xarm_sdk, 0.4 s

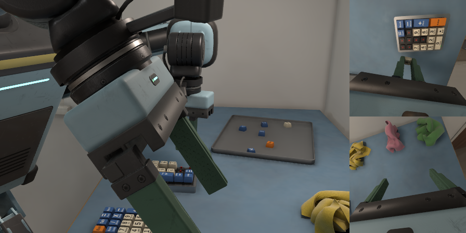R 690 -208 209, 52 22 -83, 39 -92 1, 110. L 414 242 64, 0 1 -100, -99 -17 0, 18. Base. Camera 805 -443 363, -50 82 -28, 85 52 1
right.set_servo_cartesian([690.4, -207.7, 209.3, 179.6, -34.3, 23.1])
right.set_gripper_position(850)
left.set_servo_cartesian([413.5, 241.7, 63.9, -180.0, 0.5, -80.4])
left.set_gripper_position(136)
base.move(0.0, 0.0, 0.0)

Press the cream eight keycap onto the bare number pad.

right.set_servo_cartesian([690.4, -207.4, 209.7, 179.6, -34.4, 23.1])
left.set_servo_cartesian([410.3, 191.1, 53.2, -179.8, 0.2, -65.2])
left.set_gripper_position(90)
base.move(0.1, 0.0, 0.0)
